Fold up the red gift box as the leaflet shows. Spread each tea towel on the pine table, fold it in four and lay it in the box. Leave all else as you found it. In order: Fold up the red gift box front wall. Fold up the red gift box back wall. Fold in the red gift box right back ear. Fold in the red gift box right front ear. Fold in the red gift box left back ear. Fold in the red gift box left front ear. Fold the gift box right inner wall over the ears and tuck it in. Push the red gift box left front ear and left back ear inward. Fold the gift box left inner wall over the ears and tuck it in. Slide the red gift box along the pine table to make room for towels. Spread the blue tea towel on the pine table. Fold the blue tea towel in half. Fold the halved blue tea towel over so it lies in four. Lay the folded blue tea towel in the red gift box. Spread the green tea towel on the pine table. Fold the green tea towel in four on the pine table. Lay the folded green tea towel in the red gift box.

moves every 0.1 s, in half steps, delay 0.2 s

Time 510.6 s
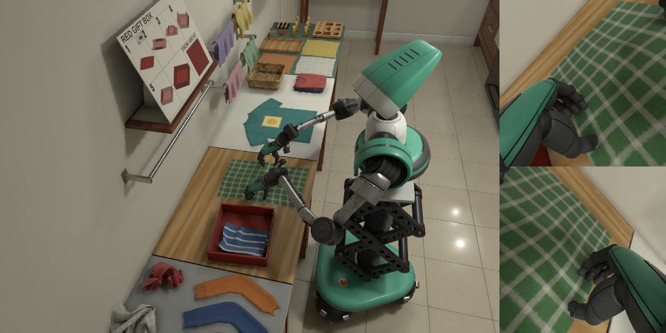C543 R507820597499600500400499509041t515519624i521575625m504575625r487576621l472578609e602776644 L493821545500600500591500458042t515482624i521425625m504425624r487424622l472422609e554778458

hold
Rt500505500i500495500m500495500r500496500l500494500 Lt500494500i500505500m500504501r500506500l500506500
Rt500506500i500496501 Lm500505500
Rr500496500l501494500 Li500505500m500505500r500506500l500506500
Rt500507499i500495500m500495500r500496500l501494500 Lt501495500i500505500m500505500r500506500l500506500
Rt501507499i500494499m500495500r500496500l500495500 Lt501495500i500505500m500505500r500506500l500505500
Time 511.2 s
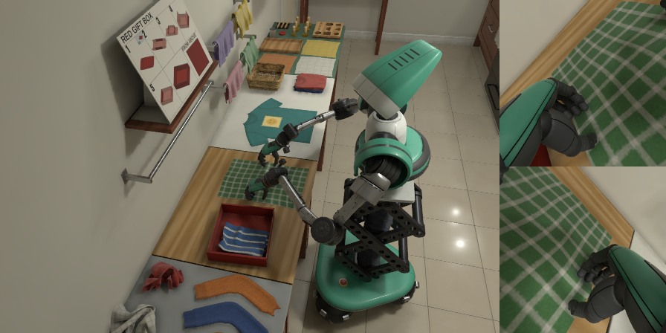C543 R507820597500600500400500509034t514522625i521571626m504571625r487572621l472572609e602776644 L493821545500600500591500458034t514478625i521429625m504429625r487429622l472428609e554778458

Ri500494500m500495500r500496500l500495500 Lt501495500i500505500m500505500r500506500l500505500
Ri500495500m500495500r500496500l500495500 Lt501494500i500505500m500505500r500506500l500505500
Rt500504500i500496500m500495500r500496500l500495500 L501506498t501494500i500505500m500505500r500506500l500505500
Ri500494500m500495500r500496500l500495500 Lt500493500i500505500m500505500r500506500l500505500
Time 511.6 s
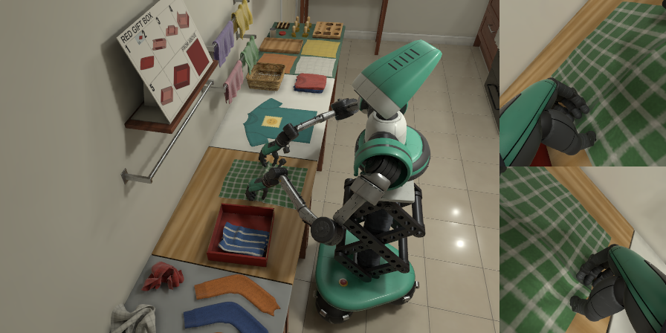C543 R507820597500600500400500509023t515527624i521566626m504565625r487567621l472566609e602776644 L493821545500600500591500458026t515476625i521434625m504435625r487437622l472434609e554778458

Rt500504500i500495500m500495500r500496500l500496500 Lt500493499i500506500m500505500r500506499l500505500
Rt500504500i500495500m500495500r500496500l500495500 L498508499t500492499i500506500m500505500r500506499l500505500
Rt500505500i500494500m500495500r500496500l500495500 Lt500492500i500506500m500505500r500506500l500505500
Rt500505500i500494500m500495500r500496500l500495500 Lt500494500i500507500m500505500r500505500l500505500
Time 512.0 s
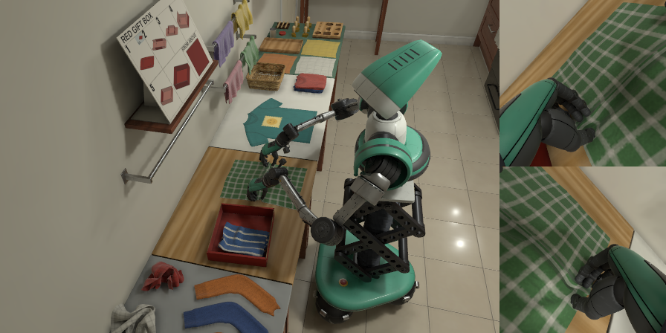C543 R507820597499600500400499509014t515530624i521560626m504559625r487562621l472560609e602776644 L493820545500600500591500458014t515469625i521440626m504441625r487444621l472440609e555778458

Rt500505500i500494500m500495500r500496500l500495500 Lt500494500i500507500m500505500r500505500l500505500
Rt500505500i500493499m500495500r500496500l500495500 Lt500492499i500508499m500506500r500506500l500505500
Rt500506500i500492499m500494500r500496500l500495500 Li500509498m500506499l500505500
Ri500492498m500494499r500496500l501495500 Lt499495499i500505498m500506499l500505500
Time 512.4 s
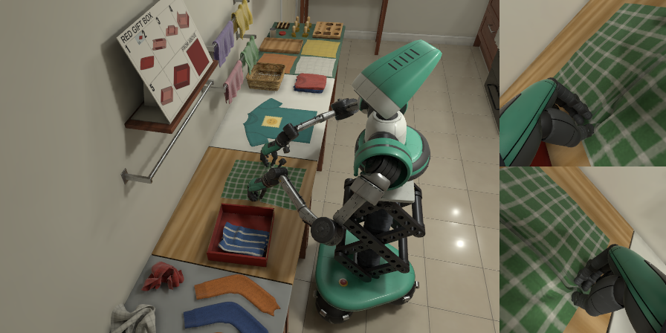C543 R507820597499600500400499509006t515533625i521555626m504554626r487558621l472554609e602776644 L493820545500600501591501458004t516464625i521445627m504446626r487451622l472447609e555778458

Rt501505499i499496499m500498499r500495500 Lm500503499
Rt502521493i498489496m500495497r500492500 Lt501479492i498512495m501505497
Rt505537482i497481491m501490494 Lt503463482i497519491m501509494
Rt507546473i497474486m501486492 Lt506453472i497524487m501512493
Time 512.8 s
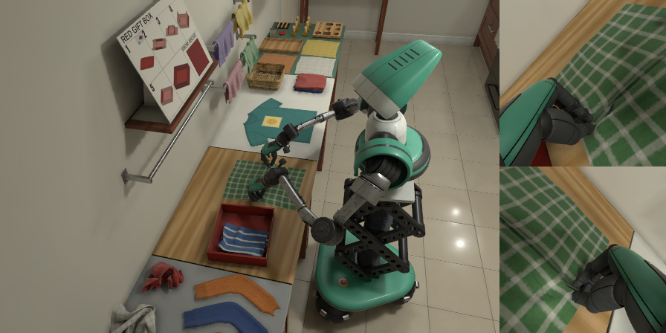C543 R507820596500600500400500509000t514536625i521551626m504551626r487551622l473549609e602776644 L493820545500600501591500458000t516463625i521451625m504450625r487453622l472451609e555778458

Ri497475487 Lt506459474
Lt507463476
hold
hold
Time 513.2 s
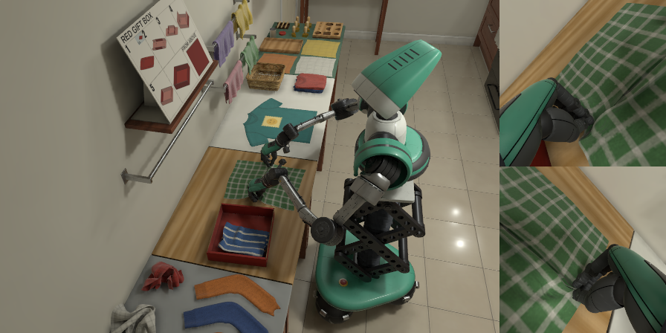C543 R507820596499600500400499509000t514537625i522550626m504551626r487547621l473549609e602776644 L493821545500600500591500458000t513451622i522453624m504452624r487454622l472452609e555778458

Lm501510495
hold
hold
hold
hold
L500506500
hold
Lt508465477
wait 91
R500504503 L500502500
R500500503 L500498500
R500492503 L498490499
R500486503 L498484499
R500482500m501486493 L500480500
R500480500 L500478500
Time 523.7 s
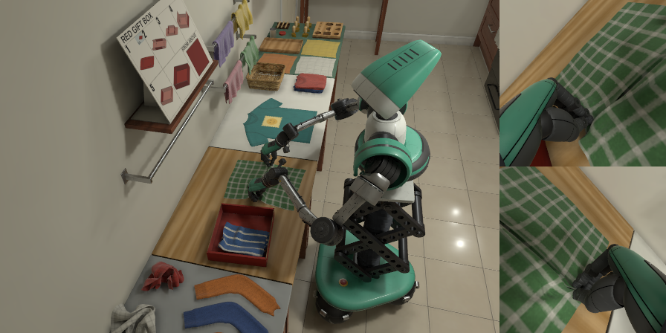C543 R507819597500600500400500509000t514537625i522550626m504551626r487547621l473549609e602776645 L493820545500600500591500458000t513451622i522453625m504452624r487454622l472452609e554777458

R500480500 L500478500
R500482500501500498500m500486492 L498480499t504485494i498509496m500503499r500496500l500498500
R500486500 L498484499t503489495i499506498m500502500l500496500
R500490500 L500490500t502494497i500503499m499500501l500496500
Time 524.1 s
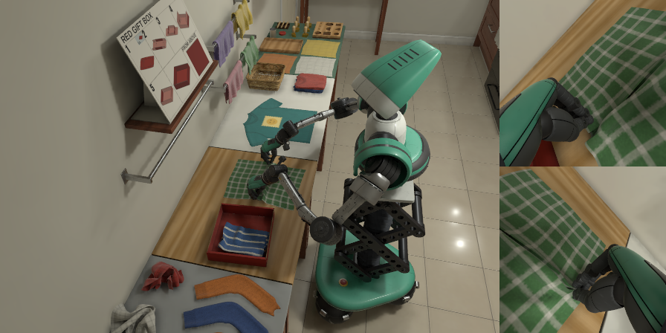C543 R507815597500600500400500509000t514537625i522550626m506551626r487547621l473549609e601775645 L493815545500600500591500458000t513451622i522453625m504452624r487453622l472452609e553776458

Lt501500498i501501499m499498501
Lt500504500i501499501m499497502
L500500500t499504500i501498501
Lt500501499i500499500
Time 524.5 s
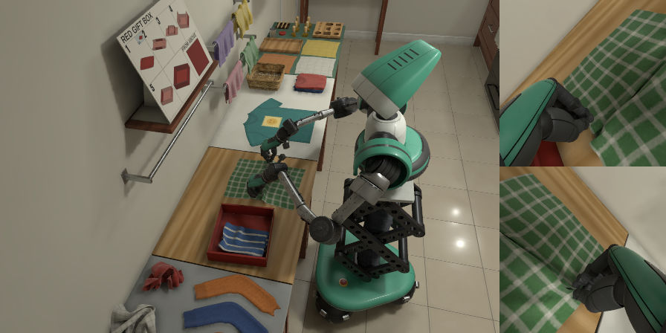C543 R507814597500600501400500509000t514537625i522550626m503550626r487547621l473549609e601774645 L493814545500600500591500458000t513454622i523451625m503451625r487450622l472447609e553776458

R500500500 Li500499500m499499500r500499500
Lt500506501i501495501m499494500r500493501l499494501
Lt500519502i501483503m500483501r500485501l499486501
Lt500526502i501477501m500478501r500481500l499479500
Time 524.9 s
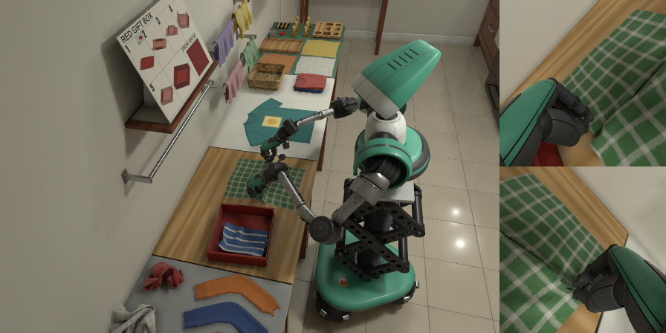C543 R507814597500600501400500509000t514537625i522550626m503550626r487547621l473549609e601774645 L493814545500600500591500458000t513456621i523449626m502449626r487449622l472447609e553776458

Lt501521501i501479500m500486499r500482499l501481499
Li499489498m501490499r500488499
Li497496499
Lm502496500
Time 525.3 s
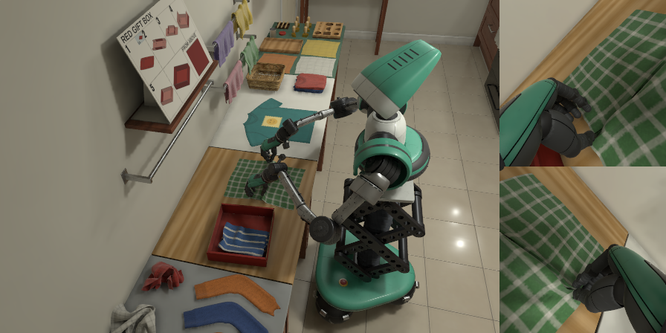C543 R507814597500600501400500509000t514537625i522550626m503550626r487547621l473549609e601774645 L493814545500600500591500458038t513480624i525426627m502429626r487428622l472425609e553776458

hold
Lt501499501
Li499501499m500500499
hold
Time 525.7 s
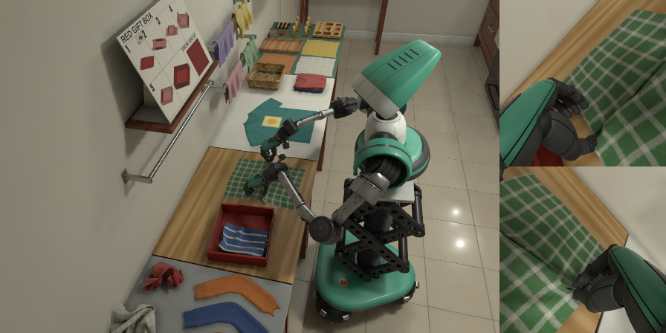C543 R507814597500600501400500509000t514537625i522550626m503550626r487547621l473549609e601774645 L493814545500600500591500458042t514482624i521425626m504424625r487424622l473423609e553776458

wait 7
R500502500 L502502501
R500506500 L503504503
R500510500 L504510501
R500512500 L506512502
R500512500 L506514502
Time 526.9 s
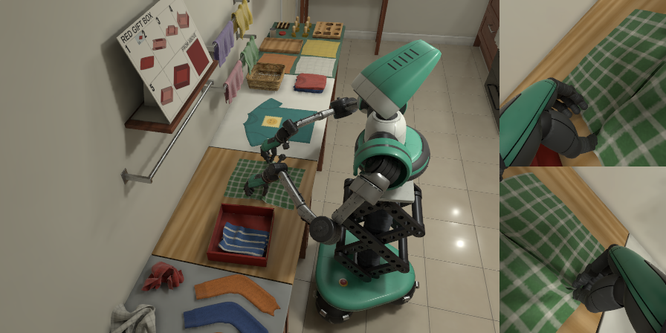C543 R507815597501600501400500509000t514537625i522550626m503550626r487547621l473549609e601775645 L494815545500600500591500458042t515482624i521425625m504424625r487424622l473423609e553776458

R500512500 L505512504
R500512500 L505512504
R501514498 L505512504
R503514500 L505510504
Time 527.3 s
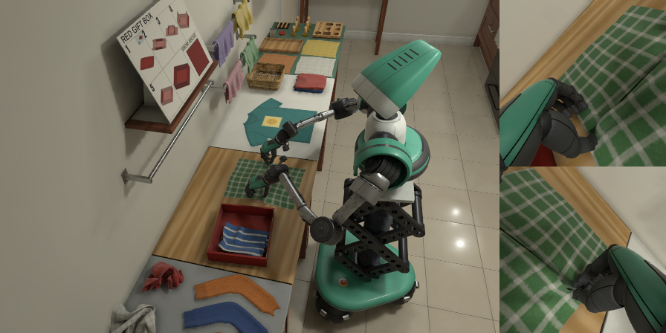C543 R507817597500600501400500509000t514537625i522550626m503550625r487547621l473549609e601776644 L495818546500600500591500458042t515482624i521425625m504424625r487424622l473423609e554777458

L503508503
R500502500
hold
R500500500
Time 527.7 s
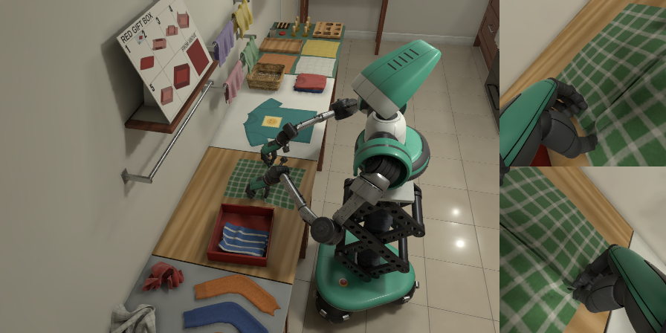C543 R507819597500600501400500509000t514537625i522550626m503550625r487547621l473549609e602776644 L495819546500600500591500458042t515482624i521425625m504424625r487424622l473423609e555778459

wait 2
R500502500 L501502498
R500504500 L501504498
R500504500 L500506500
R500504500 L500506500
L502506501
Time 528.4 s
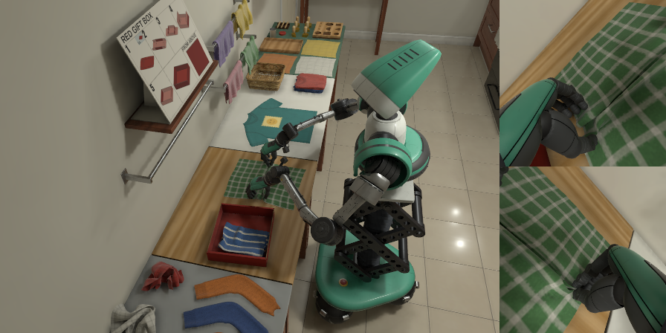C543 R507820597500600501400500509000t514537625i522550626m503550625r487547621l473549609e602776644 L495820546500600500591500458042t515482624i521425625m504424625r487424622l473423609e555778459

R502504501 L500506500
R502506501 L500508500
Lm501501501
R500506500 L500508500t501500500i501499500
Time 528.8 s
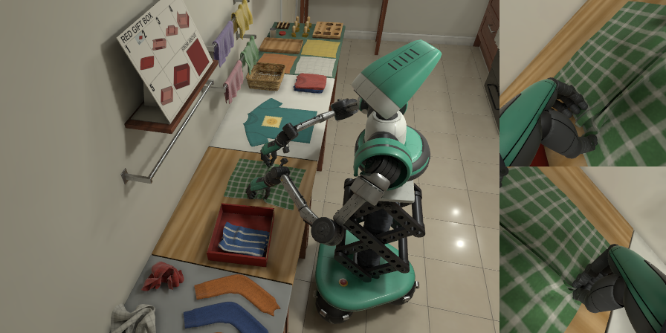C543 R507820597500600501400500509000t514537625i522550626m503550625r487547621l473549609e602776644 L495821546500600500591500458042t515482624i521425625m504424625r487424622l473423609e555778459

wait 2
Lt501499500
hold
Li499500500m500499500
L500506500
hold
Lt501499500
hold
Rt507543475i497476487l499501500 Lt501502500i500497500m499496501r500497500l500496500
Rt504529486i498488494m501498497r499508502l497508502 Lt501509500i501490500m499489501r500491500l500492500
Rt501499499i500512501m501517501r499523502l497519502 Lt501517500i501482500m499481500r500486500l501490500
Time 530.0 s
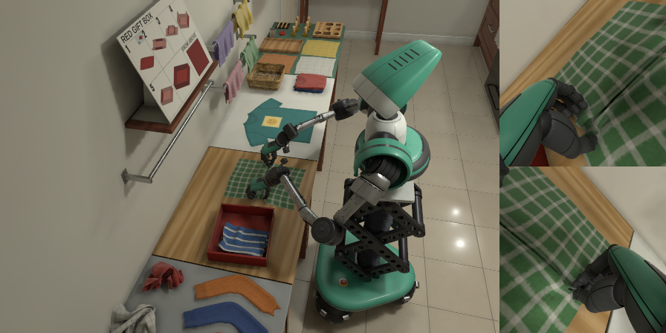C543 R507820597500600501400500509000t514537625i521550626m503550625r487547621l473549609e602776644 L495821546500600500591500458042t515482624i521424625m504425625r487424622l473422609e555779459

Rt501477500i500529501m500528501r499531501l500531500 Lt501524499i501476499m500473499r500483500l500488499
Rt501471500i501529499m501525500r501523500 L500506500t501528497i500482499m500469497r501485500l500488497
Rt500473500i500529498m501521499r502510498 L500506500t501528493i499487499m501469496r501483500l500487495
R499506502t500489500i500519497m502516498r501506498l502507499 Lt500513497m501477496l499489495
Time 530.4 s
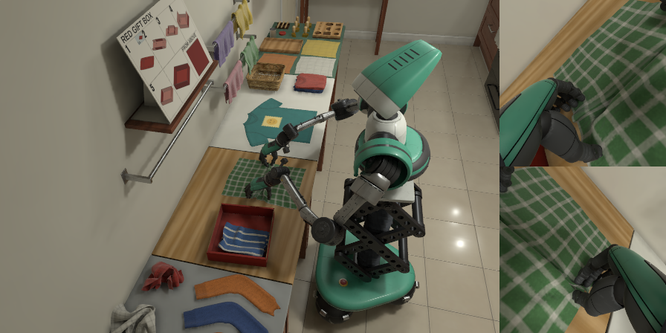C543 R507820597500600501400500509035t515522625i521571626m503573626r486576623l471577610e602776644 L495821546500600500591500458091t516506624i522400625m503399624r487405622l473407608e555779459

Rt500498500i500513498m501513499 L500504500t499501499l499492496
Ri500502500r500504500 Lt499493503m500504502
Rt500501500i500494502 L500504500t499493502m500514504
Rt500505500i500494502m499504501l500499500 Lm500515504
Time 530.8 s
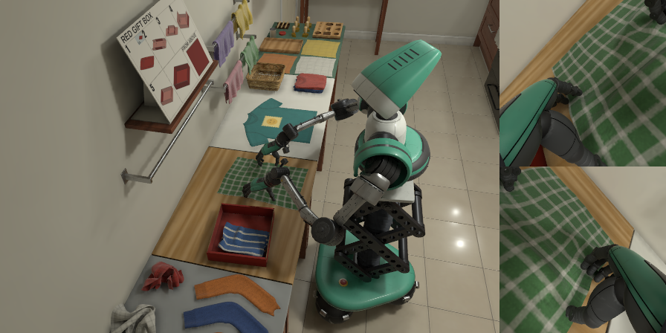C543 R507820597500600501400500509062t515512624i521590623m505588624r487581621l473584609e602776644 L495821546500600500591500458096t516517621i521394624m504378621r488394622l472396602e555779459

Rt501514499i500491501m499498501r500499500 L498506499t500497501i501500500m500511502
Rt501524496i500487500m499493501 Lt500498501i501500500m500509502
R500506500t502531492i500482498m500489500 Lt500498501m500509502
Rt501520495m500490500r500496500l500497500 L501506498t500497501m500509502
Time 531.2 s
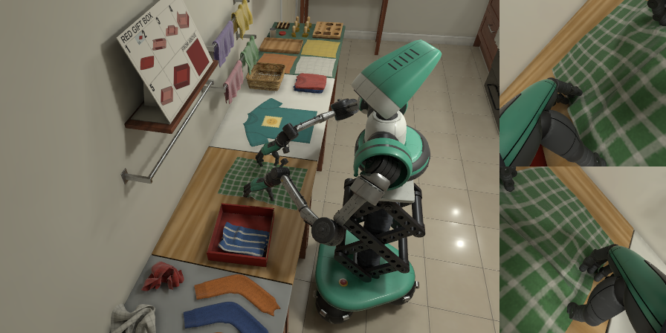C543 R507820597500600501400500509045t516524623i521580625m504587625r487581622l473583609e602776644 L495821546499600501591501457096t515514622i521394624m504389624r488394622l472395602e555779459

Rt499480504i500504501m500495501r500499500l500499500 Lm499509502
Rt498470506i500513501m500500501r500502500l500502500 Lm499509502
Ri500512501m500502501r500503500
Rt500487500i500509500m500502501 Lm500507502
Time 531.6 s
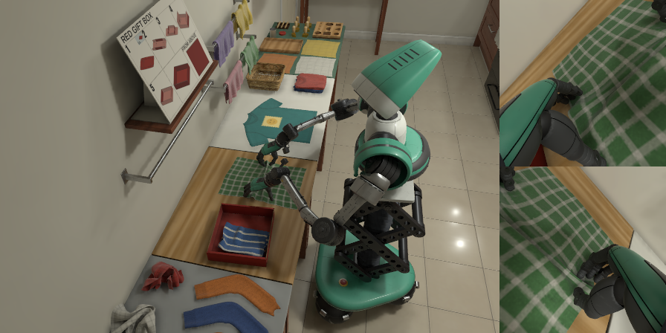C543 R507820597500600501400500509038t515524624i521575625m504580625r487580622l473582609e602777644 L495821546499600501590501457096t515512623i522394624m504393625r488394622l472395602e555779459

Rt500492500m500502501 Lt499498500
Rt500493500 L501508498
Rt500496500i500503500m500502501 Lm500506502
Rt500499500 L501506498
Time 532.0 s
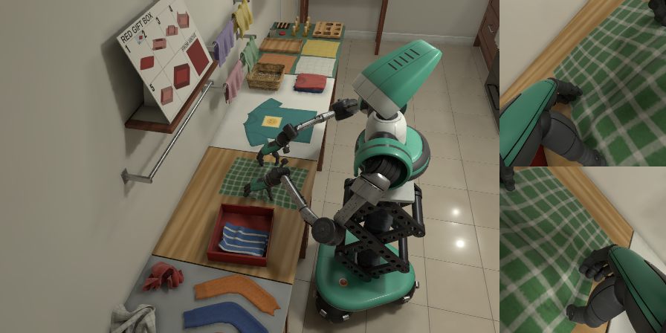C543 R507820597500600501400500509055t515511624i521582625m504580625r487582622l473584609e602777644 L495821546499600501590502457096t515511623i522394624m504394625r488394622l472395602e555779459

Rt500502500m500503501 Lt500499500
Ri500502501 L501508498
Rt500502500i500501501 Lt500502500m500505501
Rt500502500
R500506500i501500500m500503501 Lm501505501
Ri501499500 Lm501504501
hold
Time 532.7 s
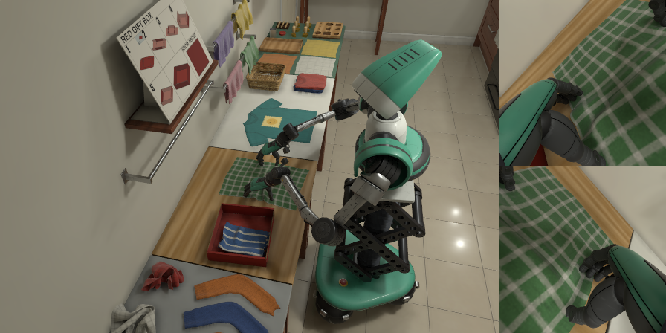C543 R507820597499600501400499509055t515512624i521583626m504581625r487582622l473584609e602777644 L495821546498600501590502457096t515512623i522394624m504394626r488394622l472395602e555779459

Ri500499500
Ri500499500 L501506498t501501500m500504500
hold
Ri500498499 L500508500
Lm500503501
hold
R500504500 L501506498t500499500m500502501
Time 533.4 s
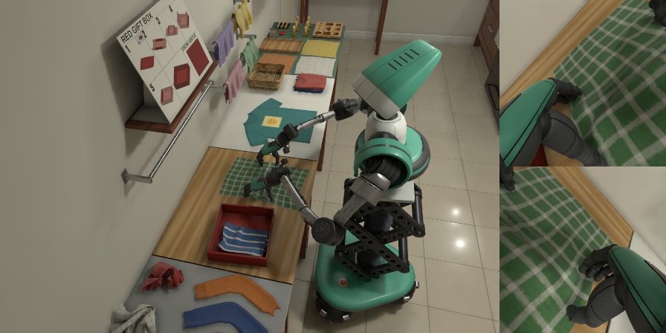C543 R507820597499600501400499509054t515512624i521581625m504581625r487582622l473584609e602777644 L495821546499600501591501458096t515513623i522394624m504395625r488394622l472395602e555779459

hold
R500506500 Lm500502501
Rm499503500 Lm500501501
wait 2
Ri500501501m500502501 L500508500
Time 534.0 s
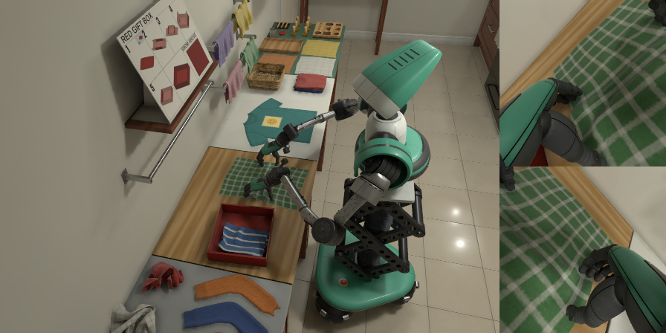C543 R507820597500600501400500509054t515513624i521581625m503582625r487582622l473584609e602777644 L495821546499600501591501458096t515512623i522394624m504395626r488394622l472395602e555779459

Rt500499500 Lm500501500
hold
L500506500
L500506500m500500501
Rm501501501
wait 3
R500508500i500501499
hold
R500506500 Lm500499500
hold
Ri500499500
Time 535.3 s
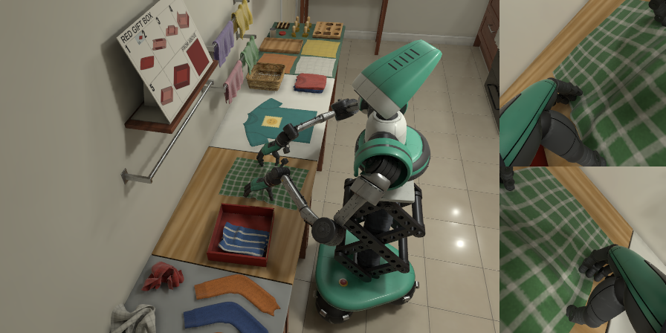C543 R507820597499600501400499509055t515512624i521582625m504582625r487582622l473584609e602777644 L495821546499600501591501458096t515512623i522394624m504394625r488394622l472395602e555779459

Rm500501500
hold
hold
Ri500500501
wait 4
Rm500500501
hold
hold
Ri500501499
hold
hold
hold
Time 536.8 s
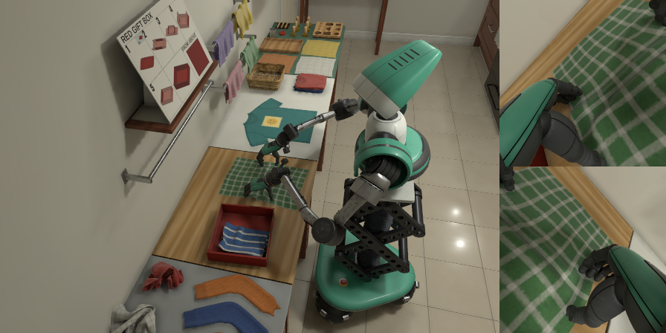C543 R507820597499600501400499509055t515512624i521582625m504581625r487582622l473584609e602777644 L495821546499600501591501458096t515512623i522394624m504394625r488394622l472395602e555779459

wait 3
Rm499500500
hold
hold
Ri500499501
R500502500m500500501 L500502500
R500490500 L500490500498500496500
R500480500497500497500 L497478500
R500470500 L499468502497502497500
R500472500 L500470500
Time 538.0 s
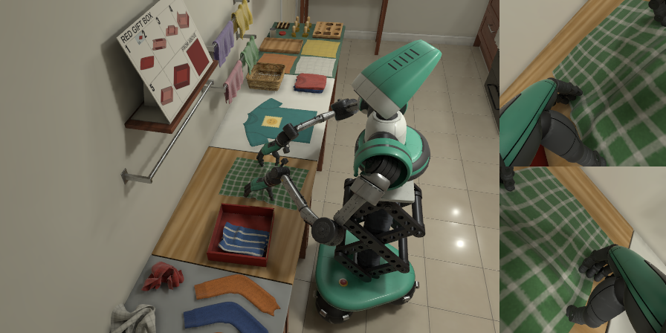C543 R507819597500600500400500509055t515512624i521581626m503582626r487582622l473584609e602776644 L495820546500600500591500458096t515512623i522394624m504393626r488394622l472395602e555778459

R501484498m501500499 L500480500
L500492500501500498500
R500500500
hold
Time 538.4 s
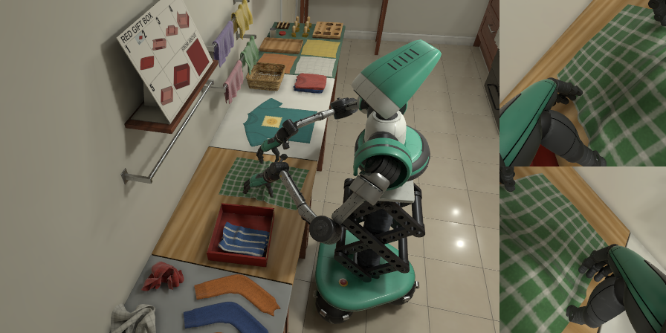C543 R507815597501600499400501509054t515512624i521581626m504581625r487582622l473584609e601775645 L495815546501600499590499457096t515512623i522394624m504393626r488394622l472395602e553777459

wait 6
L500500500
hold
hold
hold
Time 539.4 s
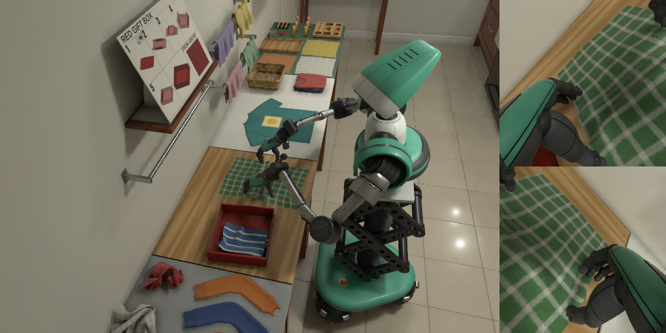C543 R507815597501600499400501509054t515512624i521581626m504582625r487582622l473584609e601775645 L495815546501600499590498457096t515512623i522394624m504393626r488394622l472395602e553777459

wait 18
Rt500501500r500499500 Lt500498501i499502501m500501500
Rt500506500i500494499m500494500r500494500l500495500 Lt500488502i499510502m500507500r500505500l500504502
Rt500512500i500488499m500489500r500488500l500489500 Lt500483501i500516501m500512499r500511500l501509505
Rt500511500i500489500m500489500l500489500 Li500511501m500511500r500511500
Rt501511499i500495500m500498500r500496500l500495500 Lt500490499i500505498m500512500r500511500l500506503
Rt500499500m500499500r500498500 Lt500490500i500505499m500512500r500511500l500507503
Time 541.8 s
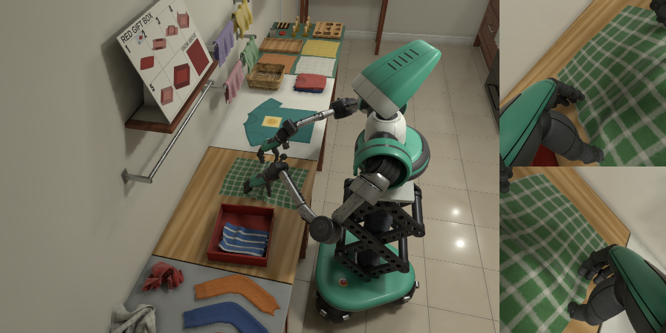C543 R507815597501600499400501509035t515521624i521571625m504572625r487572622l473575610e601775645 L495815546501600499590498457075t515497624i521409627m504404625r488403622l472403606e553777459

Rt501500500i500499500m500499500l500499500 Lt500486500i500509499m500512500r499511500l500509503
Rt501514497i500490498m500494499 Lt500486500i500511500m500512500r499511500l500511502
Rt500501500i500499500m500498500 Lt500489500i500512500m500512500r500511500l500511501
Rt500509498i500496499m500497499 Lt500491500i500512500m500512500r500512500l500511500
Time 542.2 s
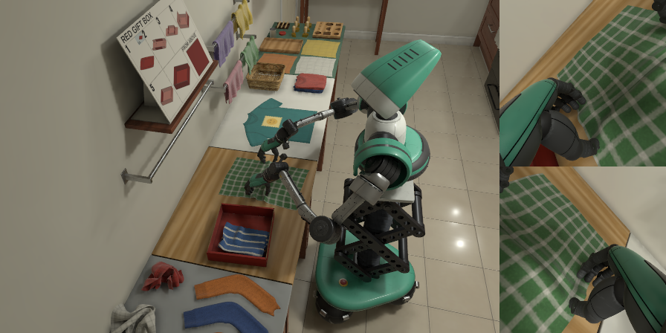C543 R507815597501600499400501509028t516526624i521568625m504570625r487570622l472573610e601775645 L495815546501600499590498457050t515483624i521417625m504418625r487417622l473413610e553777459

Rt499493502i500505501m500501501 Lt500494500i500512500m500511500r500512500l500510500
Lt500497499i500503499m500501499r500507500l500508500
Lt501482495i500510498m500505498r500505500l500507500
Lt500499500i500503500m500502500l500502500
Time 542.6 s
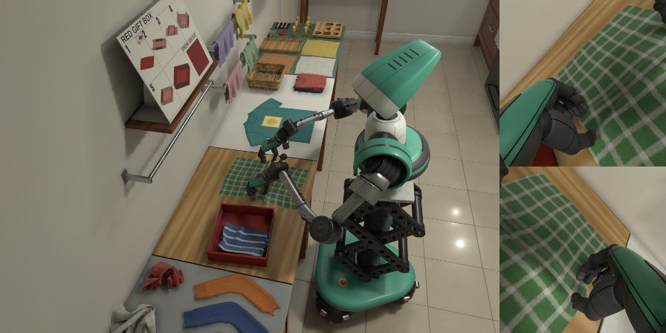C543 R507815597501600499400501509026t515527624i521568625m504569625r487570622l472572610e601775645 L495815546501600499590498457028t515474624i521431625m504431625r487431622l473426610e553777459

Rt500499500 Lt501490498i500508499m500505500l500503500
Lt499508502i500498501m500500501
Lt500496499i500503499m500501499
Lt499507502i500497501m500499501
hold
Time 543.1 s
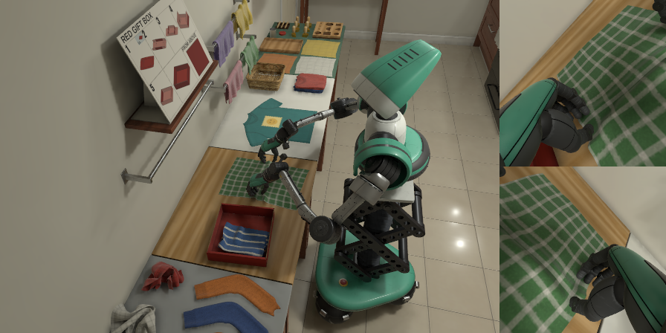C543 R507815597501600499400501509029t515525625i521569625m504569626r487570622l472572610e601775645 L495815546501600499590498457019t515468623i521435625m504433625r487433622l473431610e553777459

Li500497501
hold
hold
hold
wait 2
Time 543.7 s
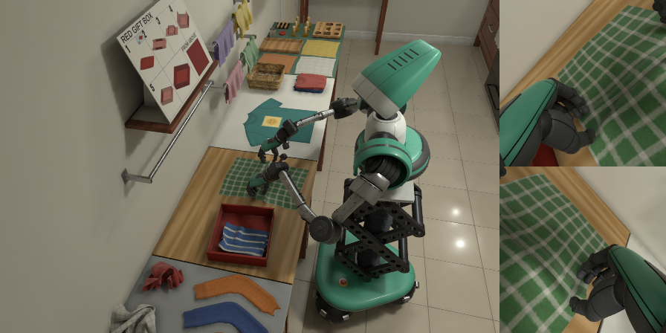C543 R507815597501600499400501509029t515525625i521569625m504569626r487570622l472572610e601775645 L495815546501600499590498457024t515472624i521433625m504433626r487433622l473431610e553777459

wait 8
L499500502
R503500500 L496500502
R504502501 L495500503
R504504501 L492500504
R503506503 L490502505
R502506501 L492504504
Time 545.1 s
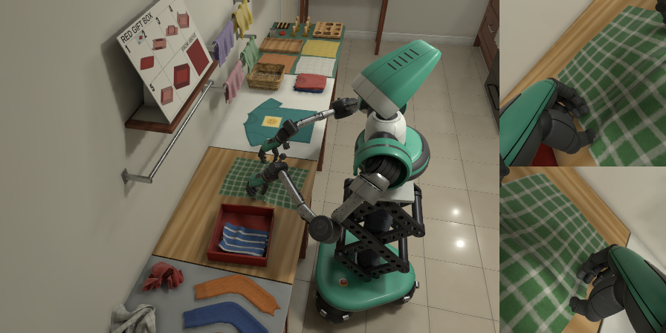C543 R507815597501600499400501509029t515525625i521569625m504569626r487570622l472572610e602775645 L494815547502600499590498457024t515472624i521433625m504433626r487433622l473431610e553777460

R502506501 L493504502
R501506498 L496504502
R501508498 L499504502
R500508500 L500506500
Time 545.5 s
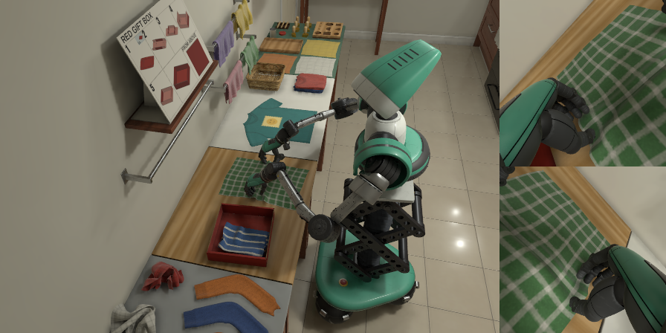C543 R508817597501600499400501509029t515525625i521569625m504569626r487570622l472572610e602776645 L492816548501600499590498457024t515472624i521433625m504433626r487433622l473431610e552777461

R500506500 L501508498
R500506500 L503510500
R501506498 L500512500
R500506500 L500510500
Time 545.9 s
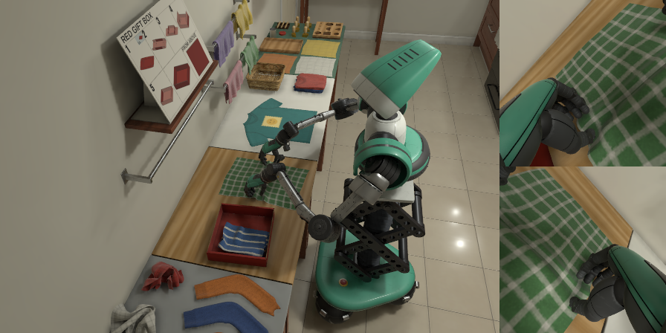C543 R508818597501600499400501509029t515525625i521569625m504569626r487570622l472572610e602776645 L492818547501600499590498457024t515472624i521433625m504433626r487433622l473431610e553778461

R500506500 L500508500
L500506500
R500502500 L500504500
R500500500
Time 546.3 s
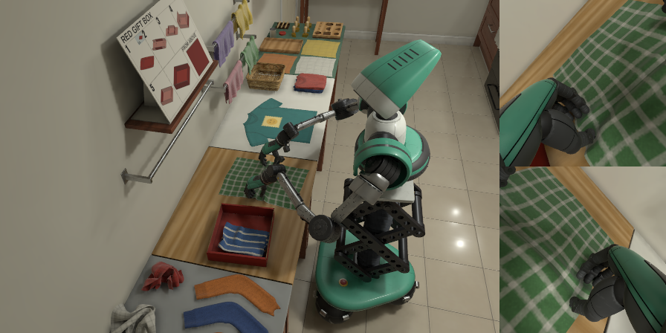C543 R508820597501600499400501509029t515525625i521569625m504569626r487570622l472572610e603776644 L492820548501600499590498457024t515472624i521433625m504433626r487433622l473431610e553778462

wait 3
R500502500 L501502498
R500504500 L501504498
R501506498 L502506501
R501508498 L502508501
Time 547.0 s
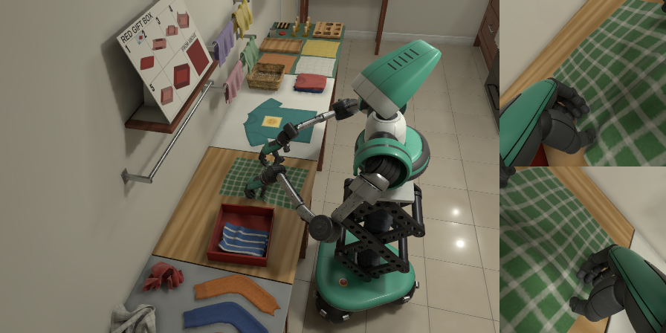C543 R508820597501600499400501509029t515525625i521569625m504569625r487570622l472572610e603777644 L492820547501600499590498457024t515473624i521433625m504433626r487433622l473431610e554779461

hold
hold
Rm499500500 L500508500
hold
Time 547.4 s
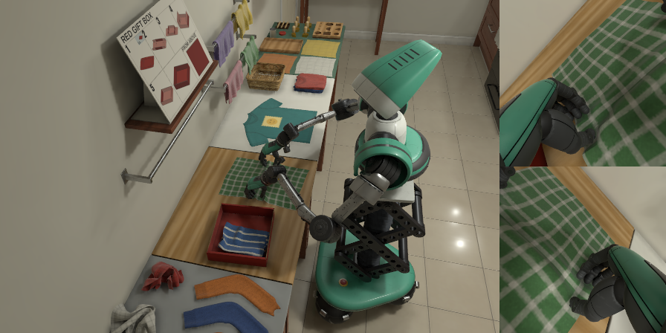C543 R508820597500600499400500509029t514525624i521569625m504569625r487570622l472572610e603777644 L492821548501600500590499457024t515473624i521434625m504434625r487433622l473431610e554779462

hold
R502506501t501499500i500501501m500501500
Lt500501500
hold
R500508500 Lt501501500
Li501499500
Rt500501500 Li501498501
R502508501
hold
Ri500502500
hold
Lm500499500
Rt500504500i500497500m500497500r500496500l500497500 Lt500497500i500503500m500503500r500504500l500504500
Rt500505500i500496500m500495500r500495500l500495500 Lt500495500i500505500m500505500r500506500l500506500
Rt500505500i500495500r500495500 Li500506500r500506500
